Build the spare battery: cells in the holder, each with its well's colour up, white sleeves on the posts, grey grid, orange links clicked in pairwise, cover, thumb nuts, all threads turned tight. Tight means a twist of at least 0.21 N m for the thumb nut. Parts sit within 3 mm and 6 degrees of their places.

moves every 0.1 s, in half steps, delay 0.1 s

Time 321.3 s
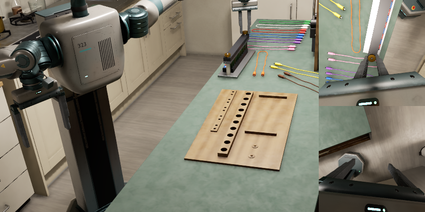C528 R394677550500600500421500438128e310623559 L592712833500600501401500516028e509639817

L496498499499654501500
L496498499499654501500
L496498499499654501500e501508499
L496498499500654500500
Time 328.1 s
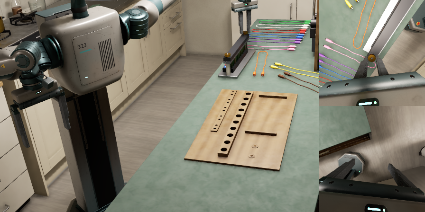C528 R394677550500600500421500438128e310624559 L592712833500600500401500486028e509637817

L496498499500654500500e497512503
L496498499500654500500
L494498497499654501500e499516501
L494498497499654501500
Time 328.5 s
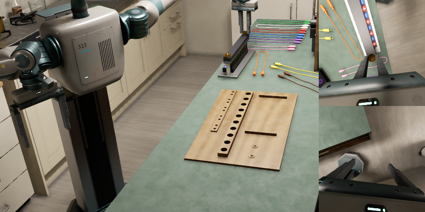C528 R393677550500600500421500438128e310624559 L592712833500600501423500564028e509638817

L494498497499654501500
L494498497499654501500e500514500
L493498499500654500500
L493498499500654500500
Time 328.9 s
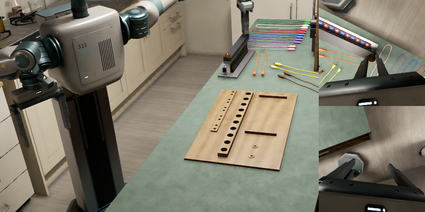C528 R393677550500600500421500438128e310624559 L592712833500600500496500600028e508640817

L494496500500654500500e499510501
L494498500501654501500
L494498500501654501500
L494498500501654501500e504504498
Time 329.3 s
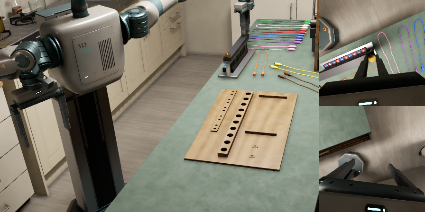C528 R393677550500600500421500438128e310624559 L592712833500600500571500570028e508641818

L494498500500654500500
L496498502500654500500e500508500
L496498502500654500500
L496498502500654500500e503506500
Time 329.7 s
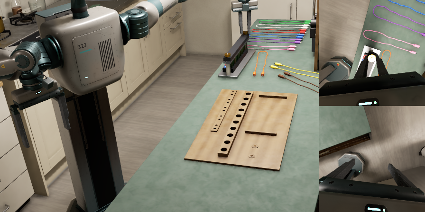C528 R393677550500600500421500438128e310624559 L592712833500600500600500494028e508642818

L496498502500652500500
L496498502500652500500e503506500
L496498502500646500500
L497498500500608500500
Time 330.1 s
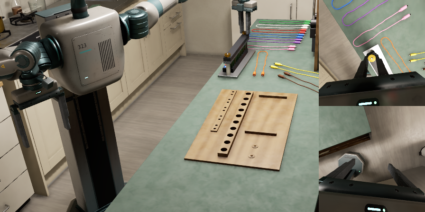C528 R393677550500600500421500438128e310624559 L592712833500600500563500423028e508643818

hold
L497496500500526500500
hold
hold
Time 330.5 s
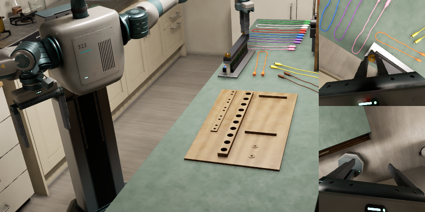C528 R393677550500600500421500438128e310624559 L592712833500600500531500405028e508643818

hold
L497496500500454500511e503506500
L497496500500408500500
L497496500500370500500
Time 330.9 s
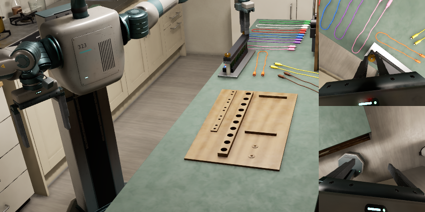C528 R393677550500600500421500438128e310624559 L592712833500600500541500409039e508643818

L497498500500354500500e500500500
L499498501500350500500
L499498501500348500500
L499498501500346500500e501496499
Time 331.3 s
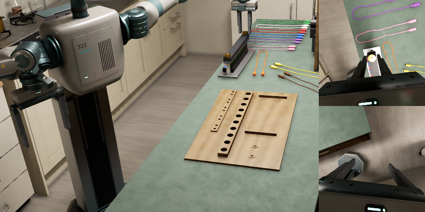C528 R393677550500600500421500438128e310624559 L592712833500600500593500463039e508643818

L497498500500346500500
L497498500500346500500
L497498500500346500500e501494499
L497498500500346500500
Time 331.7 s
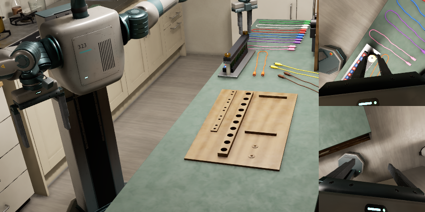C528 R393677550500600500421500438128e310624559 L592712833500600500590500544039e509642817

L497496500501346499500e499496501
L497496500501346499500
L497496500501346499500e499496501
L497498500500348500500
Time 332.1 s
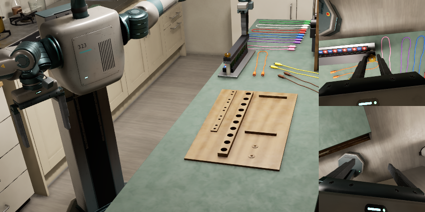C528 R393677550500600500421500438128e310624559 L592712833500600500527500596039e509641817

L497498500500348500500
L497498500500346500500e501496499
L497498500500346500500
L499498501501346499500
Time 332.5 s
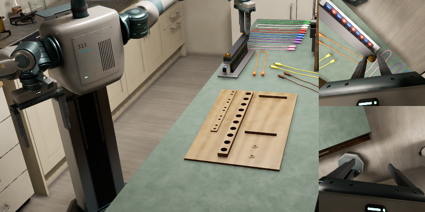C528 R393677550500600500421500438128e310624559 L592712833499600500447500585039e509639817

L497496503501346499500e500492500
L497496500500346500500
L497496500500346500500
L497498500500346500500e503488497
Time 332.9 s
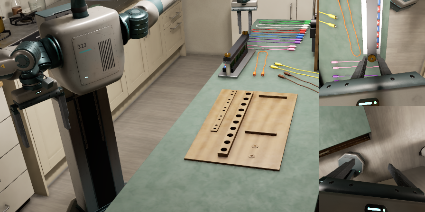C528 R393677550500600500421500438128e310624559 L592712833500600500402500518039e509638817

L497498500500346500500
L497498500500346500500e499494499
L497498500500348500500
L497498500500348500500
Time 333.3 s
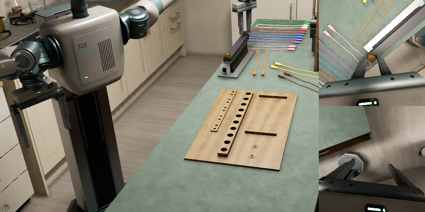C528 R393677550500600500421500438128e310624559 L592712833500600500421500439039e509636817

L496498502500354500500e500486497
L497496500500392500500
hold
L497496500500474500500
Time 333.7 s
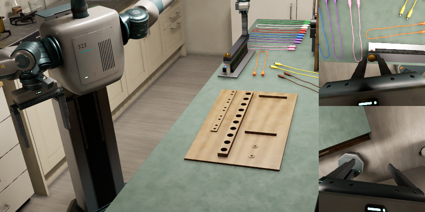C528 R393677550500600500421500438128e310624559 L592712833500600500481500402039e509634816

L497498500500492500461
hold
hold
hold
L497498500500508500500
